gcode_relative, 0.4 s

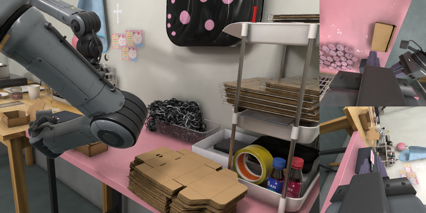R 350 152 90, 45 88 -17, 8 16 98, 24. L 467 33 148, 0 0 -100, -100 1 0, 0. Base. Camera -92 -762 415, 74 62 -27, 65 -76 3

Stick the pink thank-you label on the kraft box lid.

T1 G91 G1 X9.4 Y16.9 Z-6.6
